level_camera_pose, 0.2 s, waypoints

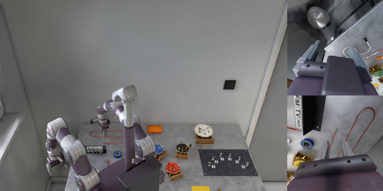R -287 1535 1621, -1 100 -1, -48 1 88, 38. L -538 1500 1237, 0 100 0, 79 0 62, 94. Base. Camera 1645, 1 59 81, 100 -1 0
R428884655499600499452501588038 L365875559500600500579500562094 B500500500

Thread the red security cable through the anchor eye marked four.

R428891656499600500468500595034
